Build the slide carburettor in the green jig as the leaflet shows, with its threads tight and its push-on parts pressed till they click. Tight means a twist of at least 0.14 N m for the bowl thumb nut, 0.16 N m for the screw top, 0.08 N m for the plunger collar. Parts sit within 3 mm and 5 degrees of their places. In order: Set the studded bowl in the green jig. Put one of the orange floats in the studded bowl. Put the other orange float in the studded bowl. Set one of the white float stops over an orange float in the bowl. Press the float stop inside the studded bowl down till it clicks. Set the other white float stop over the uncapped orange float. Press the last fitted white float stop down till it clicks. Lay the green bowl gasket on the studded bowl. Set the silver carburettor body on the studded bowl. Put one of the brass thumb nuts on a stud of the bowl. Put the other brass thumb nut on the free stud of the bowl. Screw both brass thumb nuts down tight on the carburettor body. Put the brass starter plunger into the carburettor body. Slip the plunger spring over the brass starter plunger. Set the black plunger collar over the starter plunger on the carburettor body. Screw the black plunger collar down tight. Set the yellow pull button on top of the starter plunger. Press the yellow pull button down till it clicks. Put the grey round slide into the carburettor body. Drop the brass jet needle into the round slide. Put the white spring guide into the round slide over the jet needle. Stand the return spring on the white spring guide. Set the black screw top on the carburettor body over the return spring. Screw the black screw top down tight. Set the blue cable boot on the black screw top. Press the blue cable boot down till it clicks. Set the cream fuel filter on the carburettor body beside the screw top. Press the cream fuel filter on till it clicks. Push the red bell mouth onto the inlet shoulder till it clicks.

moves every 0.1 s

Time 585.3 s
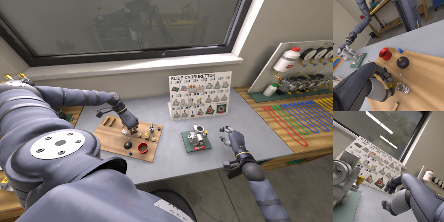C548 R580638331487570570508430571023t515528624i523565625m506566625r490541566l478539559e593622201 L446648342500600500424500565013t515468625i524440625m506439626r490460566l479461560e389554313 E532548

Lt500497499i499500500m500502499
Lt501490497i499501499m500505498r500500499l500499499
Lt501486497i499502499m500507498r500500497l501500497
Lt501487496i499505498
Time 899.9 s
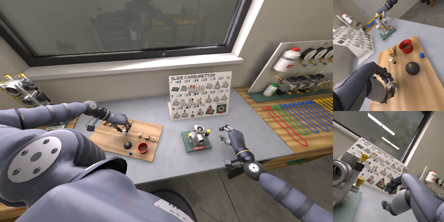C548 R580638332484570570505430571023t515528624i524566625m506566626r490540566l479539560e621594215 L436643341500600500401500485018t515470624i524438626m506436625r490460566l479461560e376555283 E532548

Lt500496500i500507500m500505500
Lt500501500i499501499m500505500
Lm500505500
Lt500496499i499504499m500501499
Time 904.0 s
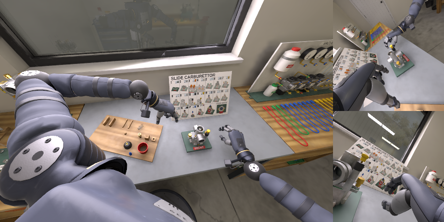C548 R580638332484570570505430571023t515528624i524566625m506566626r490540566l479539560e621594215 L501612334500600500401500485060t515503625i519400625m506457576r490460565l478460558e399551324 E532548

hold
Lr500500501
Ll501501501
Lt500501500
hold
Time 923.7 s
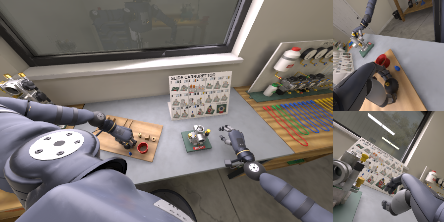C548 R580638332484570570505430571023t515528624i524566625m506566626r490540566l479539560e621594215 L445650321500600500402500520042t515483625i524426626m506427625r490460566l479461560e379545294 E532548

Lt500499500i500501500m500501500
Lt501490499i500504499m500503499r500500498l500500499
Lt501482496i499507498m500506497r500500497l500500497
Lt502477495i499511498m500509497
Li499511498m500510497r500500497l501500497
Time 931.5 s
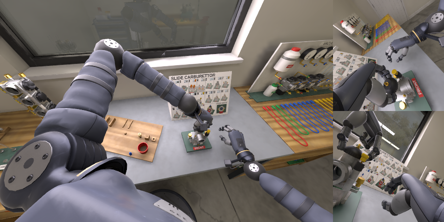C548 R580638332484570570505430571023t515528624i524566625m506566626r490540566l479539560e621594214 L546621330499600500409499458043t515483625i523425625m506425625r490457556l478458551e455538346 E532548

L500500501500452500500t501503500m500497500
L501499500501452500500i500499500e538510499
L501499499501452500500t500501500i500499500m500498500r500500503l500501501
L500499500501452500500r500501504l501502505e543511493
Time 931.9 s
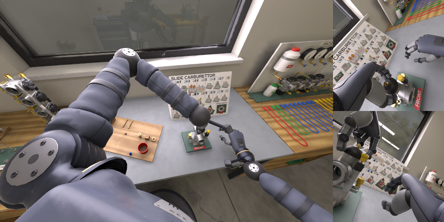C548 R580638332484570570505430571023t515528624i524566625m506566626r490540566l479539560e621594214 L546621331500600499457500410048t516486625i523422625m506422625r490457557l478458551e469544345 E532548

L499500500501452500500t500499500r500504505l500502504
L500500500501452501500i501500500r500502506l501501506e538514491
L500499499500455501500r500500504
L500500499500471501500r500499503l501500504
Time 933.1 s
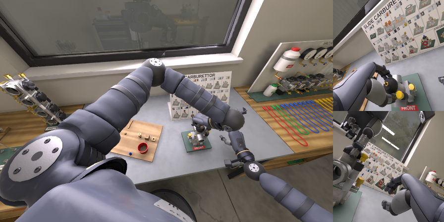C548 R580638332484570570505430571023t515528624i524566625m506566626r490540566l479539560e620594215 L545621330500600500549500413042t514483625i524426626m506426626r490460566l478461559e489549340 E532548

L500500500500520499500t502488498i499504499m500504498r500500498l501500498
L500500500500536499500t502483497i499507499m500506498r500500497e482485506
L500500500500544500500l501500497
L500499500500546500500i499508498m500507498r500500497e466492510
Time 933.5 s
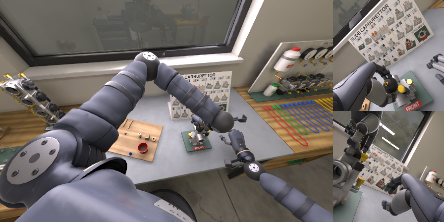C548 R580638332484570570505430571023t515528624i524566625m506566626r490540566l479539560e621594215 L546621330500600500508500400040t515481624i524426625m506426625r490460563l479461557e483543342 E532548

L500499500500546500500r500500497l500500498
L500500500500545500500l500500498
L500499500500545500500i499507499r500500497l500500498e459490506
L501499500500545500500
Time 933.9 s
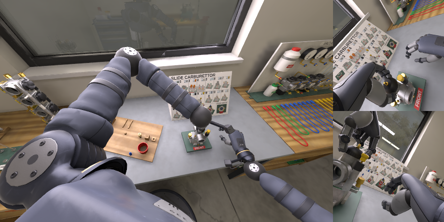C548 R580638332484570570505430571023t515528624i524566625m506566626r490540566l479539560e621594214 L546621330499600500444500417039t515481624i524426625m506427625r490460560l479460554e466541345 E532548

L501499500500546499500t500485497r500499497l500499498e464489501
L500500500499545499500
L500500499499543500500e483481497
L500500499499541500500m500506499r500499499l500499498
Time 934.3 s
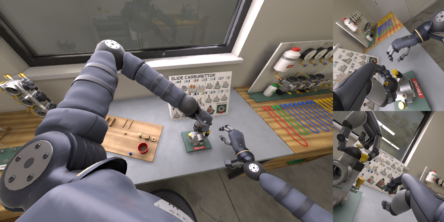C548 R580638332484570570505430571023t515528624i524566625m506566626r490540566l479539560e621594214 L546621330499600500405499468039t515481624i524426625m506427625r490459558l478459552e455535345 E532548

L501499500500529499500e506474494
hold
Lr499499499
hold
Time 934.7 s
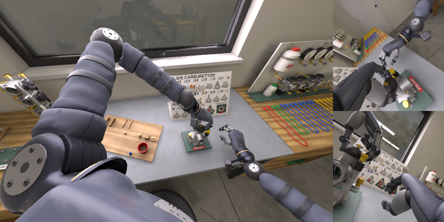C548 R580638332484570570505430571023t515528624i524566625m506566626r490540566l479539560e621594215 L546621330500600500400500493039t515481624i524426625m506427625r490458557l478459551e456529344 E532548

Lt499487498
L501499499500498500500t500494499i500503499m500503499
L501500499500495500500t500501500i500499500m500499500r501500500
L500501499500483501500t500501500i500498500m500498500e489531506
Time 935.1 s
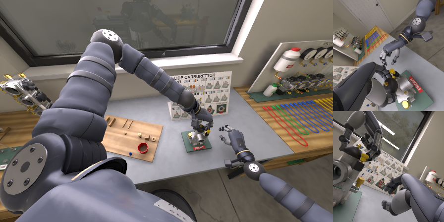C548 R580638332484570570505430571023t515528624i524566625m506566626r490540566l479539560e621594214 L546621330500600500401500490041t515482624i524426625m506426625r490458556l478459551e455530344 E532548

L500500500500466501500t501502500i500496500m500497500e490544508
L499500501500455500500t501502500m500496500
L500499501501452499500
L501500499501451500500t500501500r500502502l500501502e536514500
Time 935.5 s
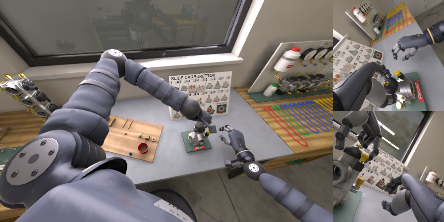C548 R580638332484570570505430571023t515528624i524566625m506566626r490540566l479539560e621594214 L546621330500600500422500437048t515485624i524422625m506422625r491458556l478459551e457545346 E532548

L501500499501451500500r499501504l501502505
L500500500501451500500l500501504e545507495
L499501500500451501500r500500506l500501503e546502492
L500500500500451501500l500500502
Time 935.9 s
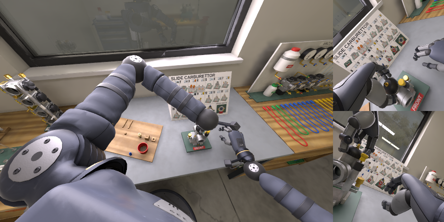C548 R580638332484570570505430571023t515528624i524566625m506566626r490540566l479539560e620594214 L546621331501600500474500404048t515485624i524422625m506422625r490459560l478460555e474549345 E532548

L500500499500451501500r500500504e539510490
L500501499500464501500l500500502e528505492
L500500499500483501500r500500502
Ll500500502
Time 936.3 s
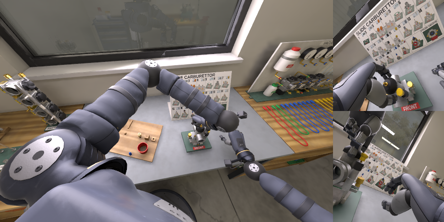C548 R580638332484570570505430571023t515528624i524566625m506566626r490540566l479539560e620594214 L546621330500600500533500405048t515485624i524422625m506422625r490459565l478461557e485551341 E532548

hold
Lt500499500m500501500l501500502
L500500500500493500500t500495500i500505500m500505500e507494497
L500500500500482500500e514492494
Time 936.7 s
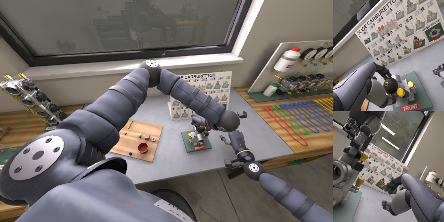C548 R580638332484570570505430571023t515528624i524566625m506566626r490540566l479539560e621594214 L546621330500600500537500407046t515484624i524423625m506423625r490460566l479461559e487550341 E532548

L500500500501483500500t500495500m500505500
L500500500500494500500t501500500i500499500m500502500
L500500500500513500500t502494499i499502500m500503499r500500499l500500499
L500500500500531500500t502489498i499505499m500505498r500500497l500500497e484487506
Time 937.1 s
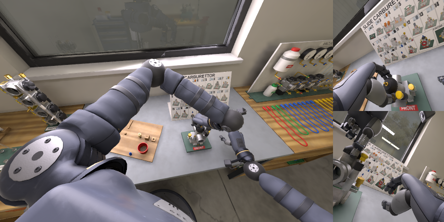C548 R580639332484570570505430571023t515528624i524566625m506566626r490540566l479539560e620594215 L546621330500600500547500412042t514483625i524425625m506426626r490460566l479461560e488549340 E532548

L500500500500542500500t501485497i499507499m500507498
L500499500500545500500r500500497
L500499500500546500500t500486497i500507499m500508498r499500497l501499498
L500500501500546500500t499486498l501499498
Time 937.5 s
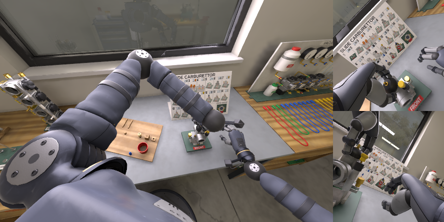C548 R580637332484570570505430571023t515528624i524566625m506566626r490540566l479539560e621594214 L546621330500600500481500402039t516481624i524427625m506426625r490460562l479460556e476543344 E532548

L500500501500545500500r500500497l501499498
L500499500500545500500i499506499m500507498r500499497l500500498e459492505
L500499500500545500500
L500500500499545500500r500499497l500500498e468487500
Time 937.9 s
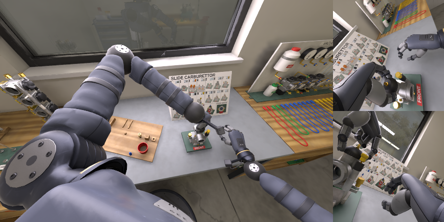C548 R580638332484570570505430571023t515528624i524566625m506566626r490540566l479539560e621594214 L546621330499600501424500435039t515481624i524427625m506427625r490459559l479460554e460540346 E532548

L500500500499544500500
L500500500499542500500e492474495
L500500500499534499500r499499499l500499498
L501499501500518499500
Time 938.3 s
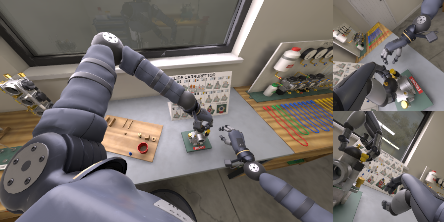C548 R580638332484570570505430571023t515528624i524566625m506566626r490540566l479539560e621594214 L546621330499600500401499489039t515481624i524427625m506427625r490458557l479459552e455531344 E532548

hold
hold
L500500500500497500500t499487497i499505499m500506498r500499499
L500500500500492500500t500495499i500502499m500502499
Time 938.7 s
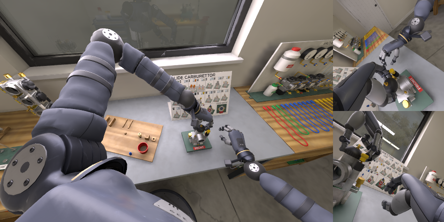C548 R580638332484570570505430571023t515528624i524566625m506566626r490540566l479539560e621594214 L546621330500600500400500493039t515481625i524427625m506427625r490458556l478459551e456530344 E532548

L500501500500478500500t500501500i500499500m500499500r500501500e490528506
L500500501500464500500t501502500i500498500m500498500r500501501
L500500501500455500500t501503500i500497500m500497500
L501500500500452500500t501503500i500497500m500497500
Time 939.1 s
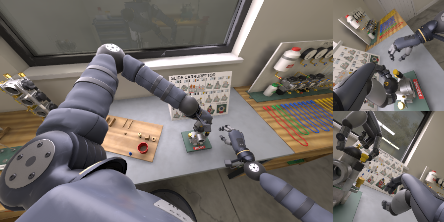C548 R580638332484570570505430571023t515528624i524566625m506566626r490540566l479539560e621594214 L546621330499600500414499448044t515484624i524425625m506425625r490458557l478458551e456541346 E532548

L501500499500452500500e535512500
L501500499501452500500r500501504l500500503
L500500500501451500500m500499500l500501503e545509494
L499501499500451501500t500499500i500499500l501502506e546505491
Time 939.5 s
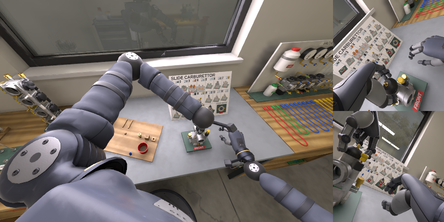C548 R580638332484570570505430571023t515528624i524566625m506566626r490540566l479539560e621594214 L546621331501600500469500405048t515485624i524423625m506422625r490459560l478459553e471547345 E532548

L499500499500451501500r500502503l500501503
L500500499500453501500r500502503l500500503e536512489
L500501499500467501500r500501503l500500502
hold
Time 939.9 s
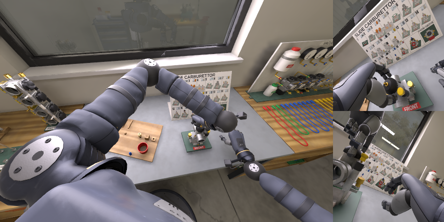C548 R580638332484570570505430571023t515528624i524566625m506566626r490540566l479539560e620594215 L546621331501600500527500404048t515485624i524422625m506422625r490461563l478460557e485550341 E532548

Lr500500502
Lr500499502l501500501
L500500500500499500500t500497500i499502500m500502500l501501502
L500500500500491500500t500495500i499505500m500505500e507493497
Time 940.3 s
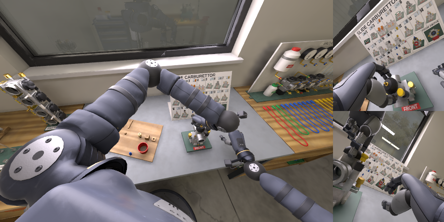C548 R580638332484570570505430571023t515528624i524566625m506566626r490540566l479539560e621594214 L546621331500600500533500406047t515484624i524422625m506422625r490460566l479461559e486551341 E532548

L500500499500481500500e514491494
L500499500500485500500t500501500i500504500m500505500
L500500500500497501500t500498500i500499500m500501500
L500500500500516500500t501493499i500502500m500503499r500500499l500500499
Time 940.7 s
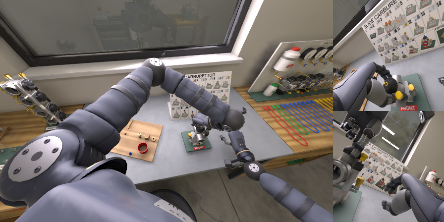C548 R580638332484570570505430571023t515528624i524566625m506566626r490540566l479539560e620594215 L545621331500600500549500413042t515483625i524426625m506426625r490460566l479461560e489548340 E532548

L500500500500534500500t501486498i500504500m500505499r500500497l500500497
L499500500500543500500t501485497i500507499m500507498l501500497e474485509
L499500500500545500500r500500497
L500500501500546500500t500485497i499507499m500508498r500500497l501499497
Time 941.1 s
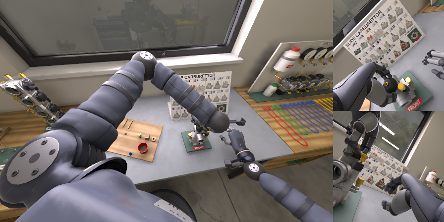C548 R580638332484570570505430571023t515528624i524566625m506566626r490540566l479539560e621594215 L546621330500600500495500400040t516481624i524426625m506426625r490460563l479461557e480544343 E532548

L500500501500546500500i499507499
L500499500500546500500t499485497r500500497
L500499500499546500500m500507498r500499497l500500498
L500500500499546499500e461490502
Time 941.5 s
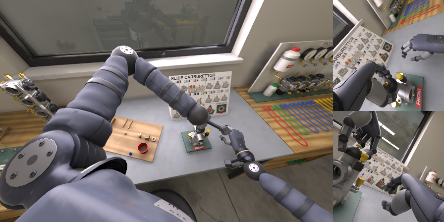C548 R580638332484570570505430571023t515528624i524566625m506566626r490540566l479539560e621594214 L546621330499600500433499425039t516481624i524427625m506427625r490460560l479460554e463541346 E532548

L500500501499545499500r500499497l500500498
L500500500500544500500
L500500500500542500500e496472494
L500499501499531499500r500499499l500499499
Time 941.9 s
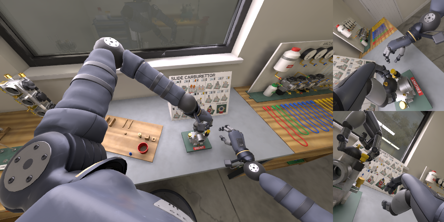C548 R580638332484570570505430571023t515528624i524566625m506566626r490540566l479539560e621594214 L546622330499600501404499473039t515481624i524427625m506426625r490459557l479460552e455533345 E532548

L501499502499515499500
L501499501
Lr499499499l500499499
hold
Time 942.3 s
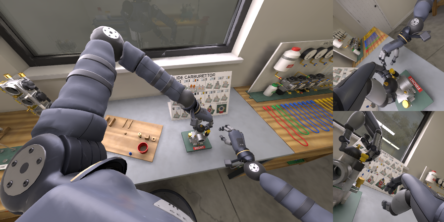C548 R580638332484570570505430571023t515528624i524566625m506566626r490540566l479539560e621594214 L546621330500600500400500494039t515481624i524427625m506427625r490458557l478459551e457528344 E532548

hold
L500500500500497500500t499492499i500503499m500503499
L500500500500492500500t500499500i500500501m500501500r501500500l500501501e490520505
L500501499500477501500t500501500i500498500m500498500e486539508
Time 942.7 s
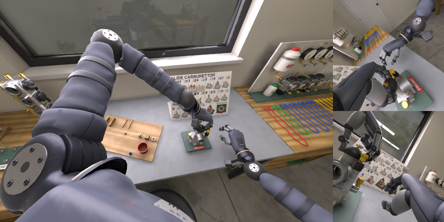C548 R580638332484570570505430571023t515528624i524566625m506566626r490540566l479539560e620594215 L546621330500600500401500488041t515482624i524426625m506426625r490458556l478459551e455532345 E532548

L500500501500462500500t500502500i500497500m500497500
L500500501501454500500t501503500i500496500m500497500
L501499500501452500500
L501500499501451500500
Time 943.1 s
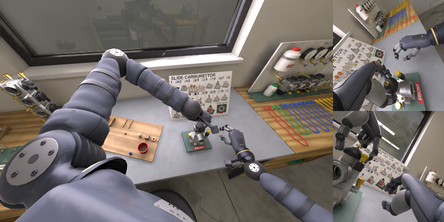C548 R580638332484570570505430571023t515528624i524566625m506566626r490540566l479539560e621594214 L546621330500600500420500440047t515485624i524423626m506423625r491458556l478459551e458545346 E532548

L500500500501451500500t499500500m500499500r499500503l500500502e543510497
L500501499500451500500r499501504l501501503
L500501499500451501500r500502508l501502504e546505491
L499501499500452501500t500499500l501501505
